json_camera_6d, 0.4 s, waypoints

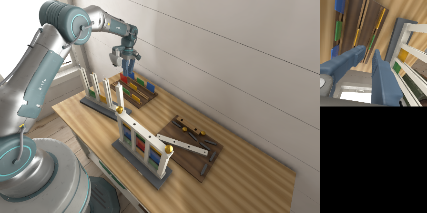R -213 -204 954, -20 75 63, -55 45 -71, 22. Base. Camera 1500, 11 -67 -73
{"arm": {"position": [-0.213, -0.204, 0.954], "rotation": [0.813, 0.483, -0.324, -0.548, 0.448, -0.706], "gripper": 0.022}, "base": [0.000, 0.000, 0.000]}

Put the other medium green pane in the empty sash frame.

{"arm": {"position": [-0.141, -0.222, 1.078], "rotation": [0.760, 0.528, -0.378, -0.641, 0.518, -0.566], "gripper": 0.022}, "base": [0.000, 0.000, 0.000]}
